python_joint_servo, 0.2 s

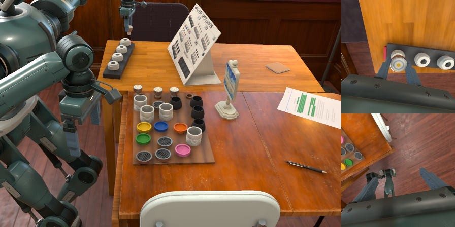R joints 110 67 -83 106 -75 111 -137, 400 -330 319, 1 0 -100, 0 -100 0, 110. L joints 88 103 -96 47 95 -84 -56, 151 796 125, 0 1 -100, 0 -100 -1, 38. Torso joints 336. Base. Camera 693 -911 838, -13 80 -58, 98 20 5
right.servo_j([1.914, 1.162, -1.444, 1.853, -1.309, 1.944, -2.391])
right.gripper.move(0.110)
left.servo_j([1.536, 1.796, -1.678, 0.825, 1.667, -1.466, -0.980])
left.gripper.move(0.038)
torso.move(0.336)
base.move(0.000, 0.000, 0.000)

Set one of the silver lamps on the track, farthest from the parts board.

left.servo_j([1.534, 1.826, -1.688, 0.861, 1.672, -1.455, -0.974])
left.gripper.move(0.028)
